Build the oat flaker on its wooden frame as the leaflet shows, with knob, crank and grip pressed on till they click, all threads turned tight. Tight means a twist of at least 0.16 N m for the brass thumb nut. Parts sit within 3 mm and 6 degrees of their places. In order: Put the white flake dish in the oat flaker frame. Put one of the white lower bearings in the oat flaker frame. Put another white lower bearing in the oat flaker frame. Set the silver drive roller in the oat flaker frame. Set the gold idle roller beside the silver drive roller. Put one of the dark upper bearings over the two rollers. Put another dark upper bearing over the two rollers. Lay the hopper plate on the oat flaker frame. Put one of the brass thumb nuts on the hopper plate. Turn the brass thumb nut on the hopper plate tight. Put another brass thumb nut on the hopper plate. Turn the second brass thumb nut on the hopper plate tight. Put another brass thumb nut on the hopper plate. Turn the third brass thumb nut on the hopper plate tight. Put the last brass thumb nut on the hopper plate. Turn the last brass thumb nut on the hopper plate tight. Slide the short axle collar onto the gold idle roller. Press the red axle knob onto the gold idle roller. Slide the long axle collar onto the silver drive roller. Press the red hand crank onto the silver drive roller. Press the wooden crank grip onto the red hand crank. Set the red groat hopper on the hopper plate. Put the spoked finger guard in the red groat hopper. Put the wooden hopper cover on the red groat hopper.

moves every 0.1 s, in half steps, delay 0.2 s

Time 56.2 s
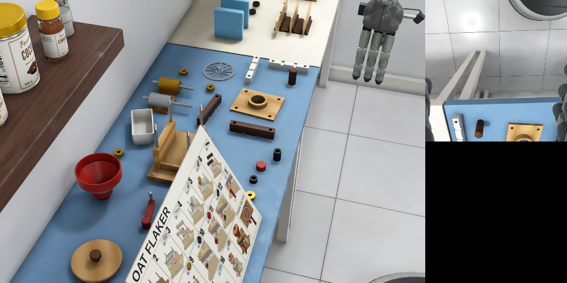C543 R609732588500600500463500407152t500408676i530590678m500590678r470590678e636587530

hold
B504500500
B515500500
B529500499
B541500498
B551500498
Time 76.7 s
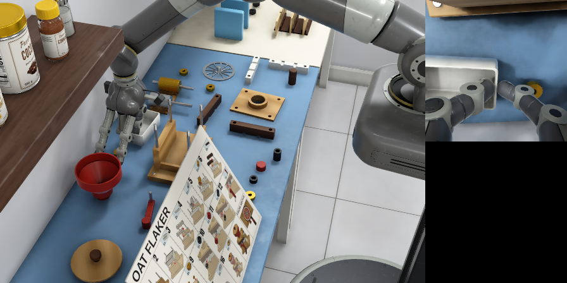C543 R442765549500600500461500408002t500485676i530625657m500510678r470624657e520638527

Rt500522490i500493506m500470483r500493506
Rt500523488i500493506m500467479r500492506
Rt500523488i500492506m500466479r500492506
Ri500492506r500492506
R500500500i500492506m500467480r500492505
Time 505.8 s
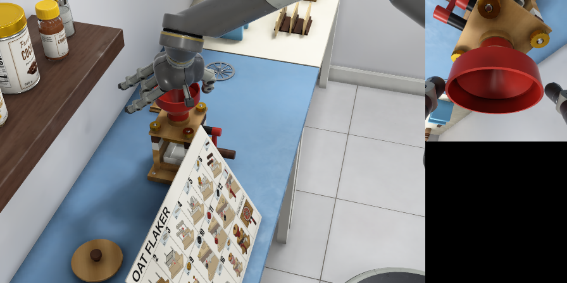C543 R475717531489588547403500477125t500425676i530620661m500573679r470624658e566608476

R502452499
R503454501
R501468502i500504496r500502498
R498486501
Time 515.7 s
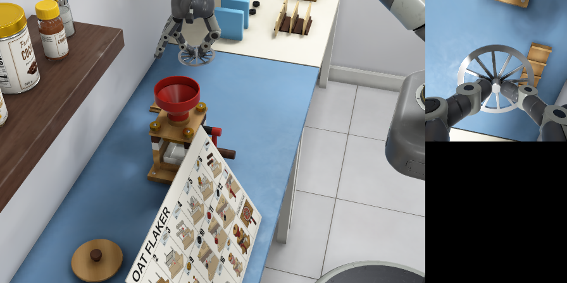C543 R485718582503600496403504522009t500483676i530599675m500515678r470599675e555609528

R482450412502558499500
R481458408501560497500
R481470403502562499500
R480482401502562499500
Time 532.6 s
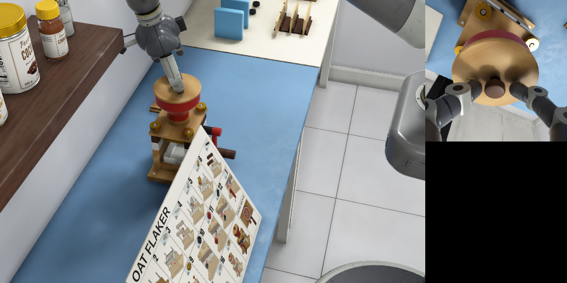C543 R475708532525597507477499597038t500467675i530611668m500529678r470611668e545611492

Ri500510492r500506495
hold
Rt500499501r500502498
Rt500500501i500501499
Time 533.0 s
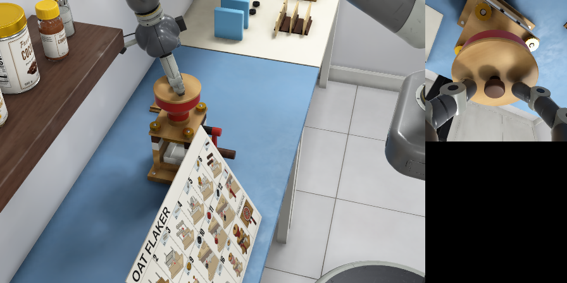C543 R475708532525597507477499597043t500463676i530623659m500530678r470624658e545611492

R500498500t500494500m500507500r500501499
R500480500t500484500m500516501r500505496
R500460500t500485499r500505496
R506444498t500493499i500502498r500502498
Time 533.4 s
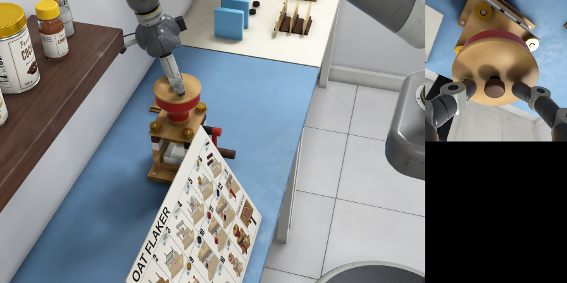C543 R475708532525596507477499597049t500461676i530623658m500533678r470622660e545611492

R515444498t500499500
R528456492t500502500
R546472487i500503497r500502498
R565480480
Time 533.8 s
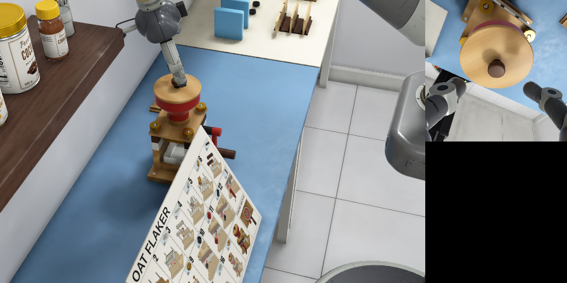C543 R477696532525597507477499597071t500451676i530623659m500545679r470623659e550605491

R579486475500500500500
R582488476
R576490478
R557492482
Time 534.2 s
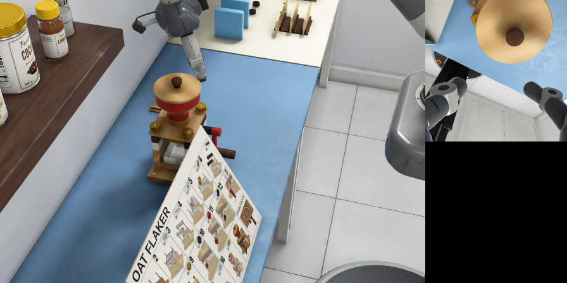C543 R492692527524597507477499597070t500452676i530622659m500545679r470623659e564592487

R539494487
R520498494
R506500498
hold
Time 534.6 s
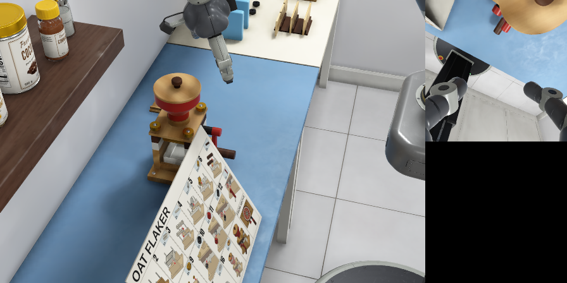C543 R504691524524597507477499597070t500452676i530622659m500545679r470623659e572586486

hold
hold
hold
hold
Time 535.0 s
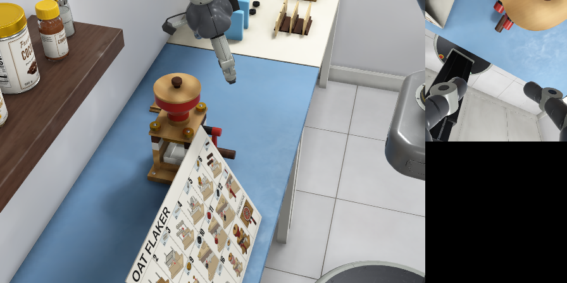C543 R504691524525597507477499597070t500452676i530622659m500545679r470623659e572586486

hold
hold
hold
hold
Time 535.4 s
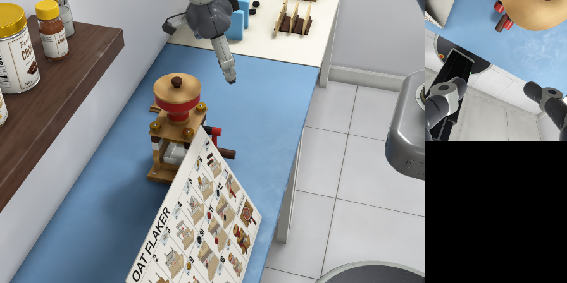C543 R504691524525597507477499597070t500452676i530622659m500545679r470623659e572586486

hold
hold
hold
hold
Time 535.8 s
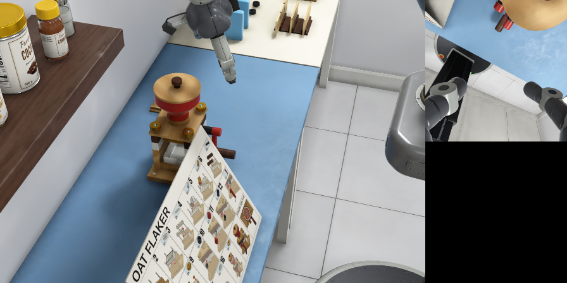C543 R504691524525597507477499597070t500452676i530622659m500545679r470623659e572586486

done
